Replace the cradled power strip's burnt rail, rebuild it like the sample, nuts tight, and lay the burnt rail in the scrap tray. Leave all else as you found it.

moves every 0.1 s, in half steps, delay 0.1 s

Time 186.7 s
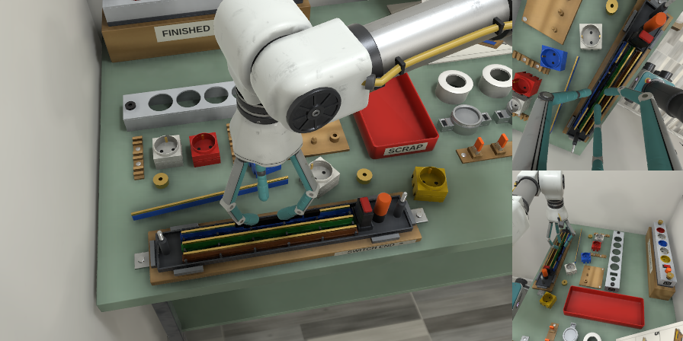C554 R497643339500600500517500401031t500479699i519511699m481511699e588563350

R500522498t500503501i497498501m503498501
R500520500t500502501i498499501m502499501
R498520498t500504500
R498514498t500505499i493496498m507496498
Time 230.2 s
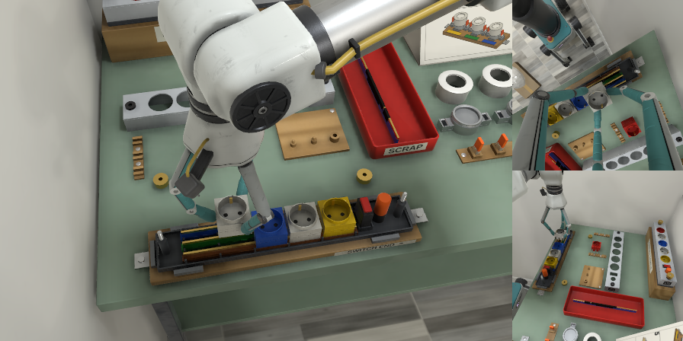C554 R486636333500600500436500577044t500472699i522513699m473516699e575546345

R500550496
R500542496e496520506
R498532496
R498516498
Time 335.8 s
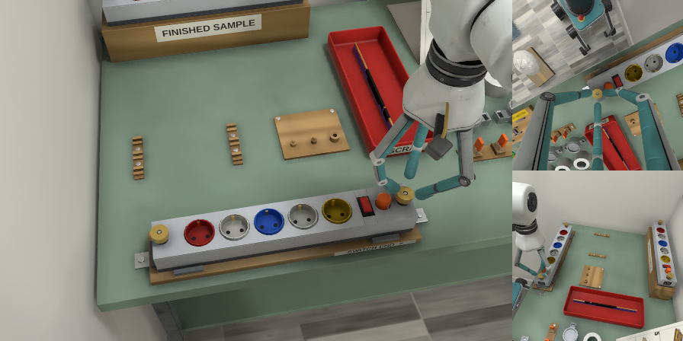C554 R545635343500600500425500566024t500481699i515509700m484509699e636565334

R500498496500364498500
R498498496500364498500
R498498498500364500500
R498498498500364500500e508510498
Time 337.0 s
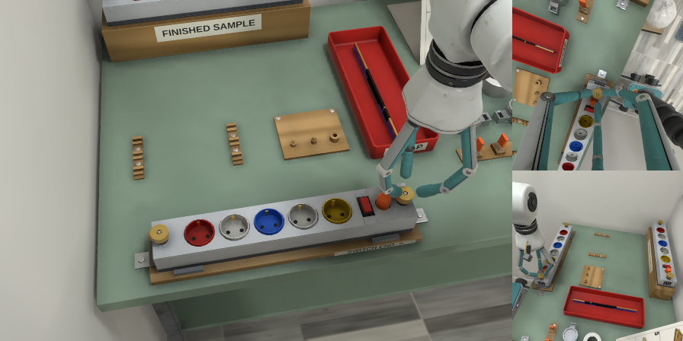C554 R545635343500600500520500402024t500481699i515509700m484509699e636571335

R500498498500364498500
R498498498500364500500
R498498498500364500500e504510498
R500498498500388500500
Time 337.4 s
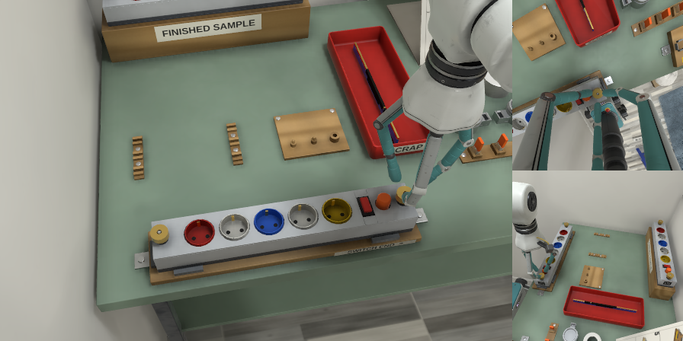C554 R545635343500600500578500438024t500481699i515509700m484509699e635573335

R500498498500430500500
hold
hold
hold
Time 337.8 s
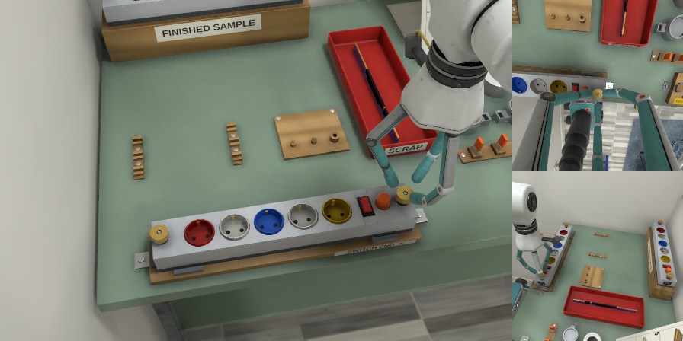C554 R545635343500600500596500473024t500481699i515509700m484509699e635573335

hold
Rt500502500i497498500m502499500
Rt500504500i496497500m504498500
Ri495497500
Rt500504500i496498500m504498500
Rt500504500m503498500
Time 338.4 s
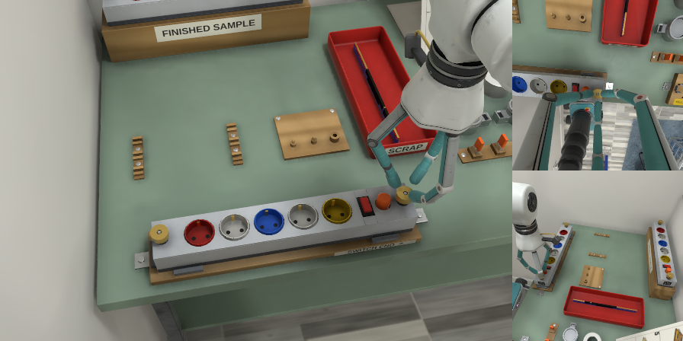C554 R545635343500600500596500473015t500485699i511506700m488507699e636574335

Rt500500501m500499500
Rt500509497i488493495m511493496
Rt500502500i500499500m501499500
Rt500507498i492495497m508495497
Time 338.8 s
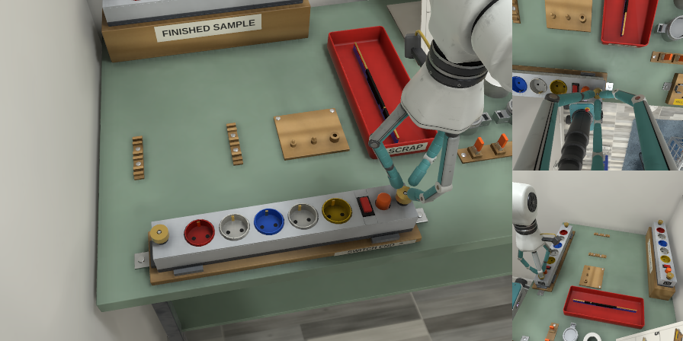C554 R545635343500600500596500473006t500489699i507504699m492505698e636574335

R498504496t500498502i505503502m497503502
R498512496t500498501
hold
hold
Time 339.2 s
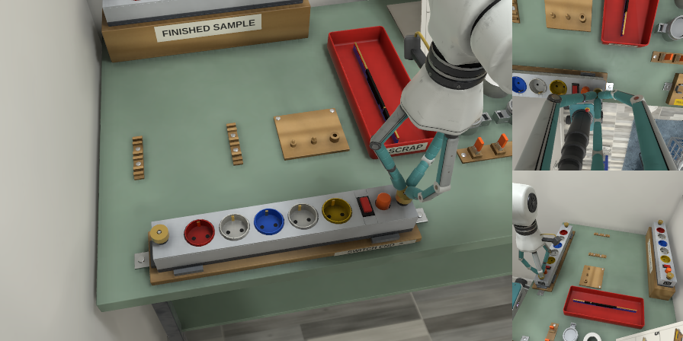C554 R545636343500600500596500473006t500491699i508504699m492505699e636574336

hold
hold
R500506498
R500512498500506500500
R498512498500544500500
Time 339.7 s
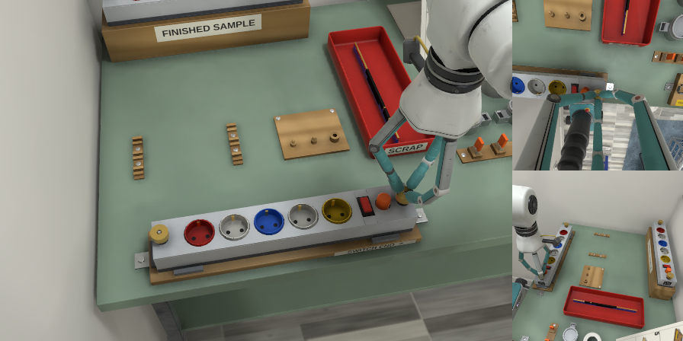C554 R545637343500600500596500473008t500490699i509505700m491506700e636575335

R498508498500588500500e506498496
R498508498500620500500
R498508498500634500500m499499500
R498508498500638500500i500501501
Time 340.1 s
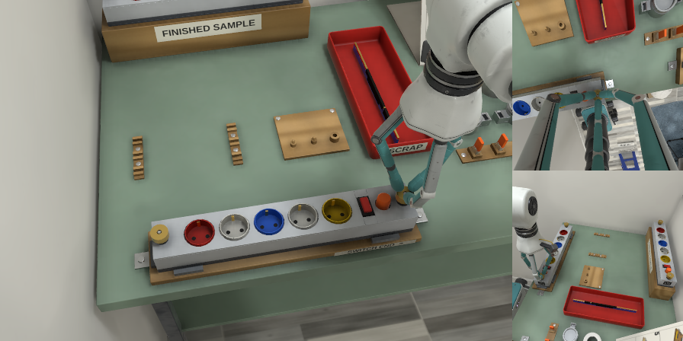C554 R545638343500600500572500431008t500489700i509504699m491507699e636574335

R498506498500638500500m499498501e508496496
R498506498500640500500i500502501
R498506498500640500500
R498506498500640500500i500502501m499497501e508494496
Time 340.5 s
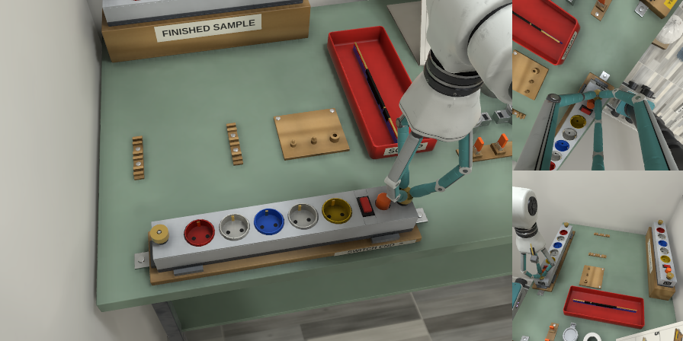C554 R545638343500600500511500401008t500490699i509505699m491507699e636573335

R498506498500640500500
R500506498500640500500m498497501
R500508498500638500500
R500508498500638500500e506496496
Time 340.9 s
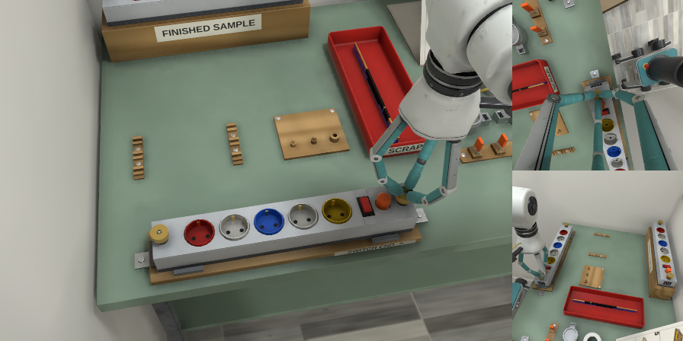C554 R545638343500600500435500424008t500489700i510505699m492506699e636572335

R500506498500640500500m497497501e506494496
R500506498500640500500i499503502
R500506498498640500500m497497502
R500506498498640500500e504496496
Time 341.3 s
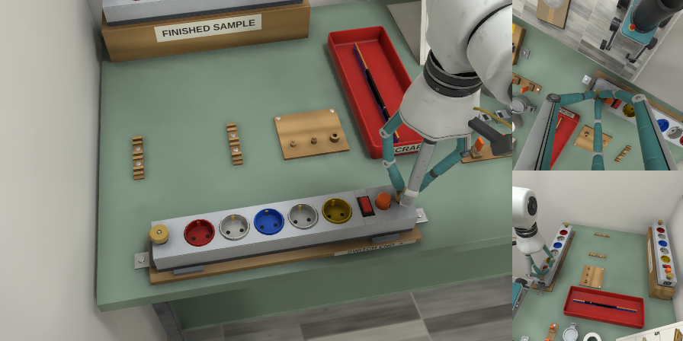C554 R545638343500600501400500494008t500489700i509504699m492506699e636570335

R500508498500640500500m497497501
R500508498500640500500i500504501m497497501
R500508496500638500500e504492496
R500508498498638500500
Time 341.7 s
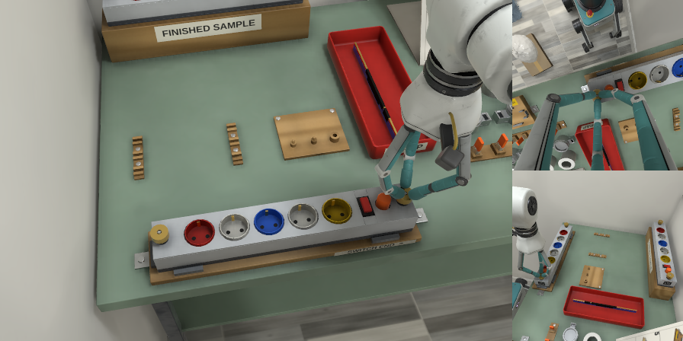C554 R545638343500600501427499568008t500489700i509504700m491505700e636569334

R500508496498632500500i501505501
R500508496498594500500
R500508496498552498500
Rm496497501
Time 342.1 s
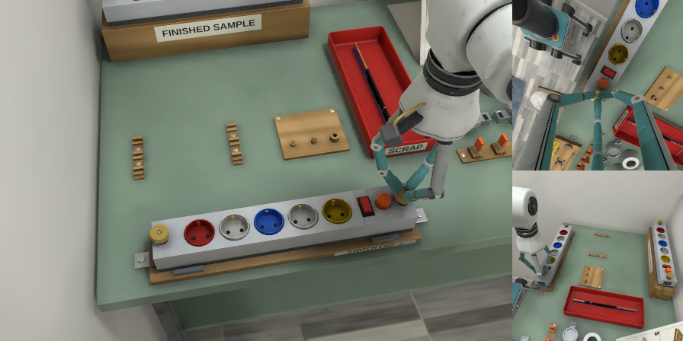C554 R545638343499600501492499600007t500490699i508505700m492505700e636567334

Ri501505501
R500508494500502500500t500499500
Ri502504501
Ri502503501m497500501
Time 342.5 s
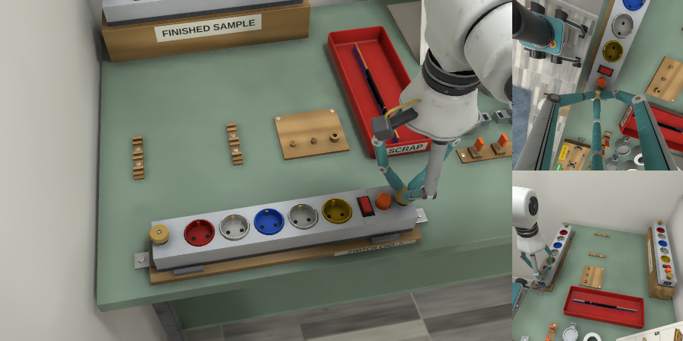C554 R545638343500600500500500600008t500490699i508506699m490503699e636567334

hold
R500504496t500492501i508506501m492505501
R500498496t500485501i511505500m486509501
R500494496t500483501i508502499m484511501
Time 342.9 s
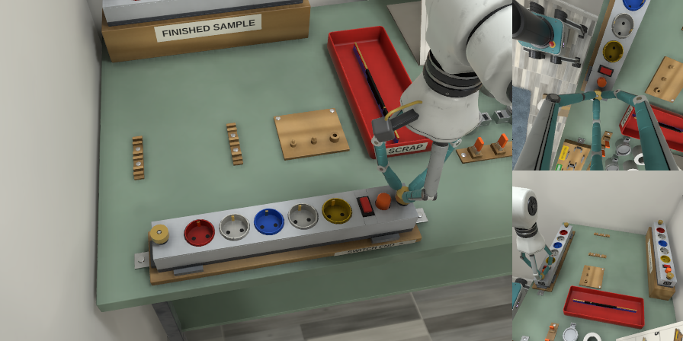C554 R545638343500600501501499600011t500490699i511510700m490503699e636567334

Rt500493500i503499499m488508501
R498500498t500501500m501501500
R498512498t500504500m505498500
R498518498m505498500
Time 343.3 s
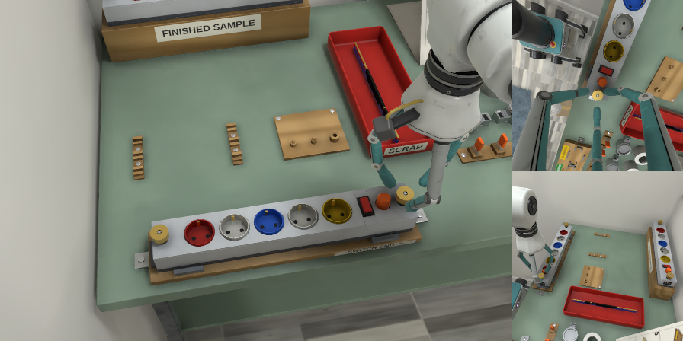C554 R545638343500600500500500600037t500475700i519511699m476513700e636567334

R498516496m503499500
R498510496
hold
hold
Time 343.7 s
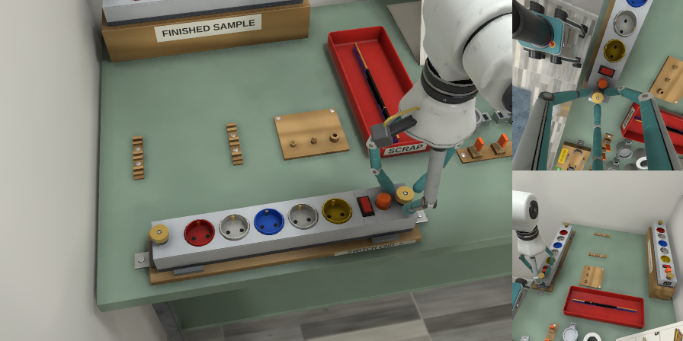C554 R545641343500600500500500600031t500478700i519511699m481511700e636569335

hold
Rt500503500i498499500m503498500
R498498498500498500500t500506500i493496500m505497500
Ri491495500m505497500
R498498498500506500500t500506500i496498500m505497500
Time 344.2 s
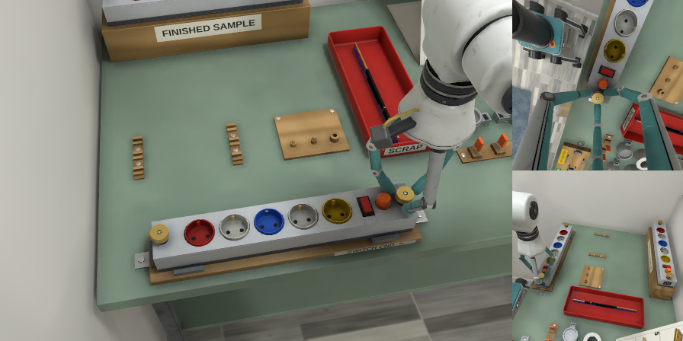C554 R545641343500600500500500600025t500481700i517510699m484509700e636569335

R500498498500540500500t500502499m502499499
R500498498500572500500t500506498i494496497m507496497e504496496
R500498498500566500500t500509497i489494496m511494496
Rt500508497i488496496m509493496
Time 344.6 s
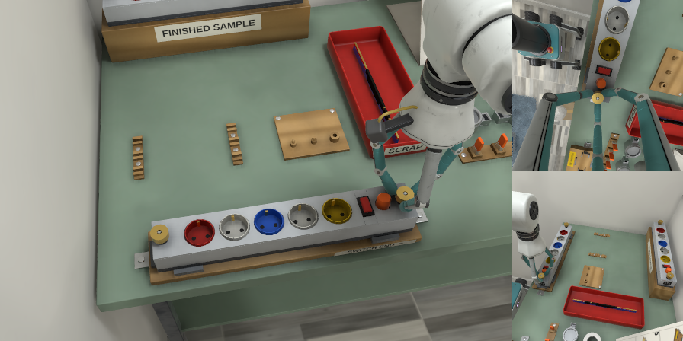C554 R545641343500600500524500597019t500484699i515506699m487509699e636568334

Ri487498496
Rt500508497i486498495m509491496
Rt500509497i484498495m510489496
Rt500510497i483497494m511488495
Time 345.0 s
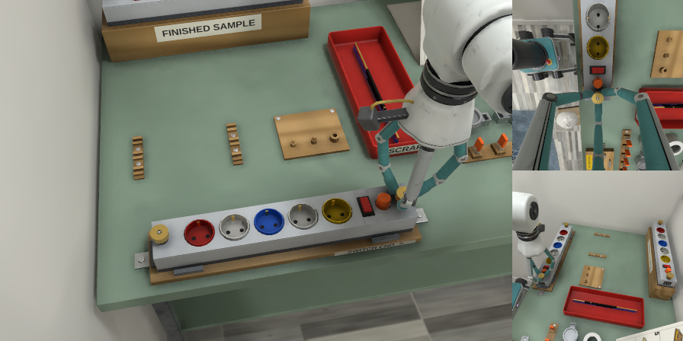C554 R545641343500600500534500594018t500485699i515505699m488509699e636568334

R498498498500522500500i482498495
R498498498500558500500
R500498498500572500500
R500498498500554500500
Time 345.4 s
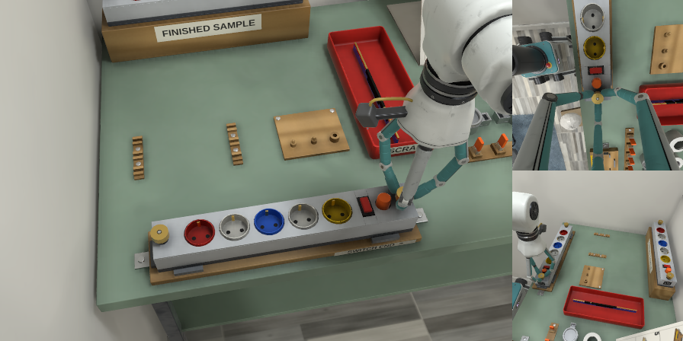C554 R545641343500600500545500589018t500485699i514506699m487509699e636568334

Ri482499495m511488495
hold
hold
Ri482500494m511487494
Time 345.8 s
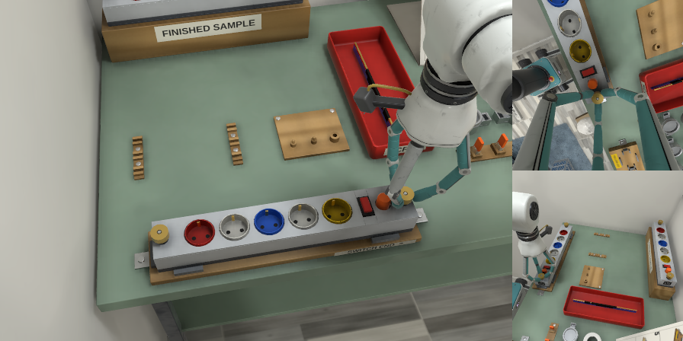C554 R545641343500600500565500576018t500485699i514506699m487509699e636568334

Rt500507498i487498496m508490496
Rt500502499i495500499m503497499
R500496496500498498500t500499500i501500500m500501500
Rt500499500i501501500m499501500
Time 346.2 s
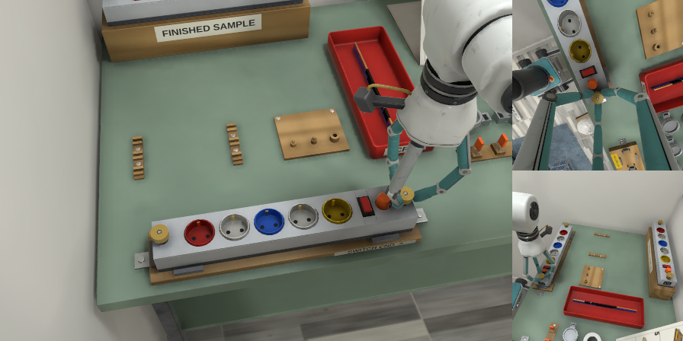C554 R545641343500600500565500576019t500484699i515505699m487509699e636568334

R498498498500494500500t500499500i501502500m498501500
R498498498500464500500t500498500i501502500m497501500e508496496
R498498498500426500500t500496500i503503500m496501500
R498498498502398500500t500497500i502502500m497501500
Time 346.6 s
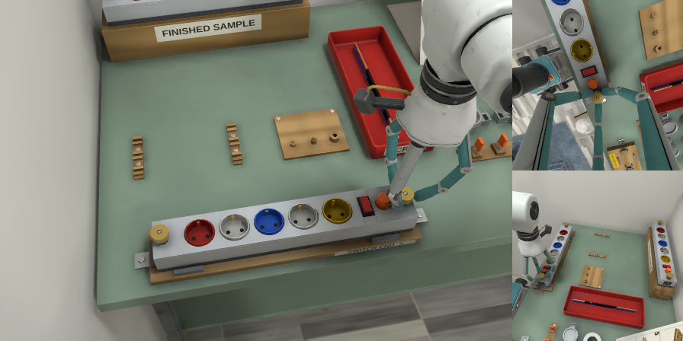C554 R545641343500600500560500580023t500482699i517507700m485510699e636568334

R498498496500392500500i502502500
R500498498500420500500t500499500i500502500m499500500
Rm499500500
hold
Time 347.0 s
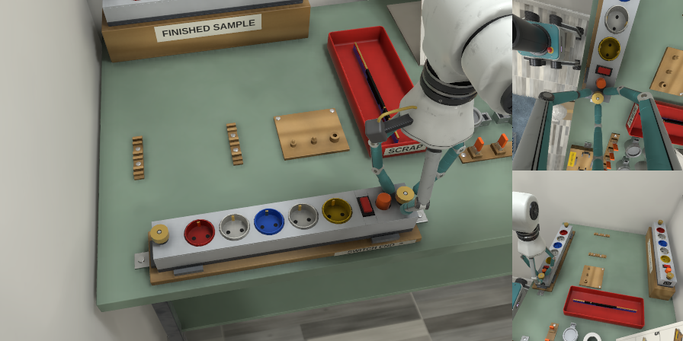C554 R545641343500600500507500600030t500479699i519510700m482511699e636569334

hold
hold
hold
R498498496500498500500t500505500i495498500m505497500
Rt500510500m509494500
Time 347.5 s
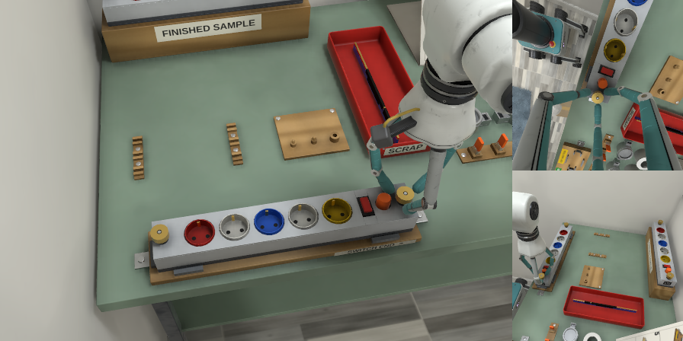C554 R545641343500600500501500600030t500479699i519510700m482511699e636569334

Rt500505500i495498500m504497500
R498498498500508500500t500499500i499499499
R498498498500540500500t500503498i493496497m506496497
R498498498500570500500t500508497i489493495m511493495e506494496
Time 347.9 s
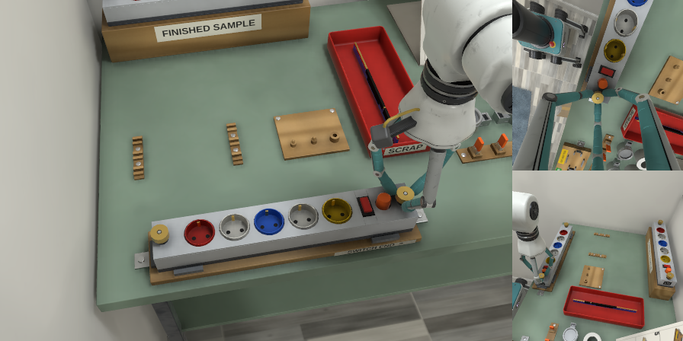C554 R545641343500600500502500600021t500483699i515509700m486509700e636569334

R498498496502566500500t500511496i486492495m514491494
R498496496t500510497
R498496498i485496495m511489495
R498496498500504500500i483496495m509488495
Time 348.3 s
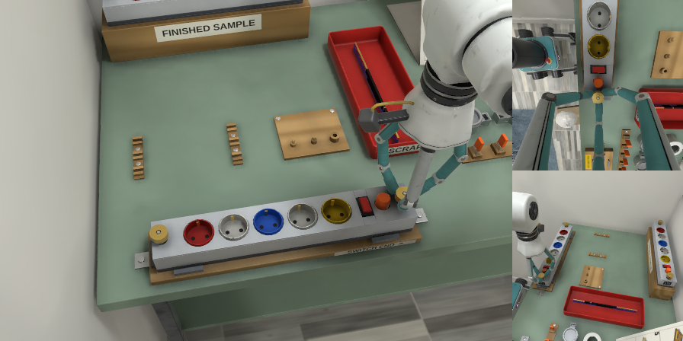C554 R545641343500600500534500594018t500485698i515506699m489510699e636568334

Ri483497495
hold
R498496498500522500500
R498496498500558500500
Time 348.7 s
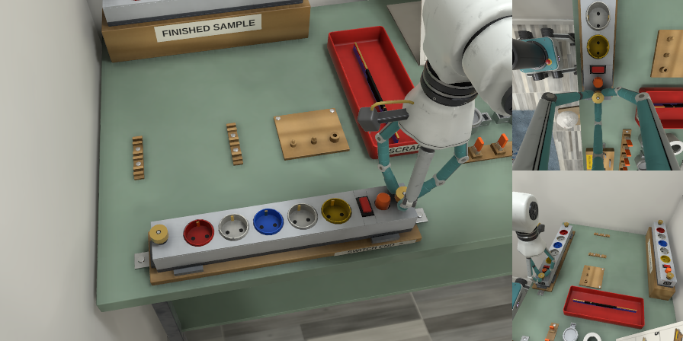C554 R545641343500600500535500594018t500485698i515506699m488508699e636568334

R498496498500572500500
R498496500500552500500i482498495m509490496
hold
Ri481500494
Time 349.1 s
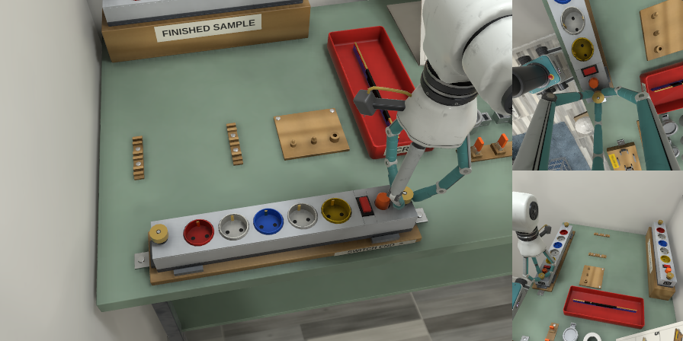C554 R545641343500600500563500578018t500485698i516505699m488508698e636568334

hold
Ri484501495m512488495
Rt500507498i489499497m509491496
Rt500502499i496500499m503497499
Rt500499500i501500500m499500500
Rt500499500i501501500m499501500
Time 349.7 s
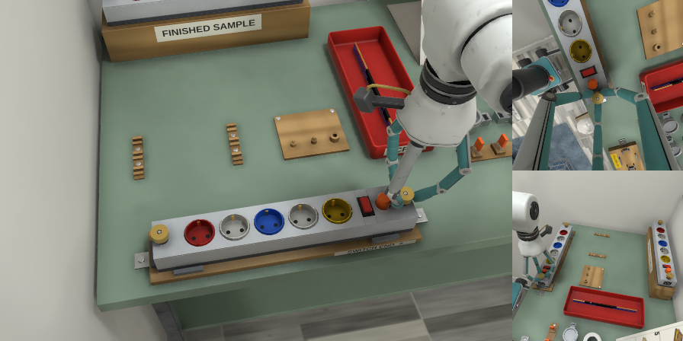C554 R545641343500600500564500577019t500484699i515505699m486509699e636568334

Rt500499500i501502500m498501500
R500496496500494500500t500498500i501502500m498501500
R500494496500484500500t500497500i502502500m497501500
R498482496500464500500t500498500m498501500
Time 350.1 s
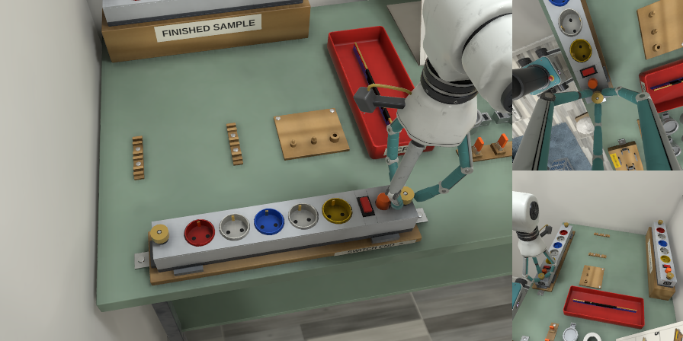C554 R545641343500600500563500578024t500481699i516507699m484510699e636568334

R498472496500450500500i502502500m498501500
R498474498502458500500t500499500i501502500
Ri501502500m499500500
Ri501502500
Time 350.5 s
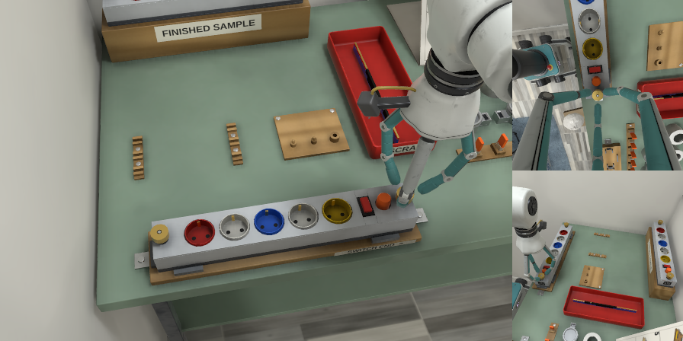C554 R545637343500600500542500591029t500479699i518510699m482511699e636567334

hold
hold
R498466496500498498500t500496500i503502500m497502500e504478496
R498436496500494498500t500490500i508505500m492505500
